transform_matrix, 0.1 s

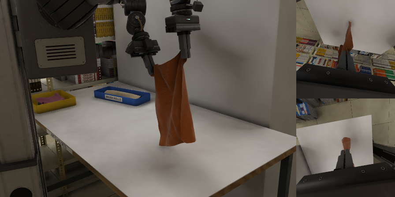R 426 -94 374, 2 -18 -98, -93 -37 5, 2. L 376 98 292, 10 -55 -83, 97 23 -3, 2. Base. Camera 22 -938 514, 29 91 -29, 95 -32 -4
right matrix: 0.376 -0.926 0.017 0.426 -0.910 -0.373 -0.181 -0.094 0.174 0.053 -0.983 0.374; gripper: 0.002
left matrix: -0.204 0.973 0.105 0.376 0.805 0.228 -0.548 0.098 -0.558 -0.028 -0.830 0.292; gripper: 0.002
base: 0.000 0.000 0.000

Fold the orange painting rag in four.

right matrix: 0.375 -0.927 0.016 0.426 -0.911 -0.372 -0.180 -0.095 0.173 0.053 -0.984 0.374; gripper: 0.000
left matrix: -0.204 0.974 0.104 0.376 0.805 0.227 -0.548 0.097 -0.557 -0.028 -0.830 0.292; gripper: 0.000
